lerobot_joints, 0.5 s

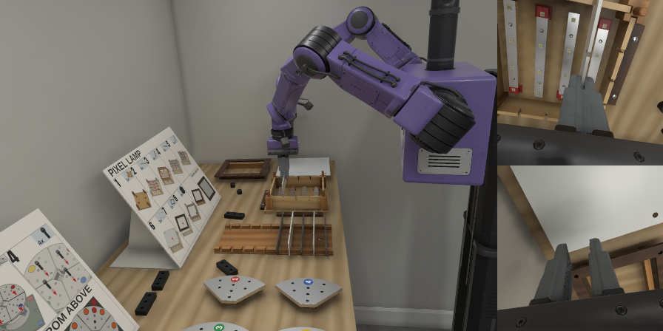R joints 143 19 0 94 -5 -58 18, 531 -340 131, 0 0 -100, 0 100 0, 23. L joints 125 -6 44 86 -23 -63 -4, 475 -42 95, 0 0 -100, 99 16 0, 2. Torso joints 778. Base. Camera 169 1060 531, 34 -88 -33, -94 -33 -8
{"right_j1.pos": 143.3, "right_j2.pos": 19.2, "right_j3.pos": 0.4, "right_j4.pos": 94.1, "right_j5.pos": -5.1, "right_j6.pos": -57.6, "right_j7.pos": 17.5, "right_grip.pos": 25, "left_j1.pos": 125.3, "left_j2.pos": -6.2, "left_j3.pos": 44.3, "left_j4.pos": 86.0, "left_j5.pos": -23.2, "left_j6.pos": -63.3, "left_j7.pos": -3.7, "left_grip.pos": 2, "t1.pos": 777.8, "forward.pos": 0.0, "left.pos": 0.0, "turn_left.pos": 0.0}

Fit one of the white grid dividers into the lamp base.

{"right_j1.pos": 143.4, "right_j2.pos": 19.2, "right_j3.pos": 0.4, "right_j4.pos": 94.2, "right_j5.pos": -5.1, "right_j6.pos": -57.7, "right_j7.pos": 17.5, "right_grip.pos": 25, "left_j1.pos": 124.3, "left_j2.pos": -6.9, "left_j3.pos": 43.9, "left_j4.pos": 85.3, "left_j5.pos": -23.6, "left_j6.pos": -62.6, "left_j7.pos": -3.8, "left_grip.pos": 0, "t1.pos": 777.8, "forward.pos": 0.1, "left.pos": 0.0, "turn_left.pos": 0.0}
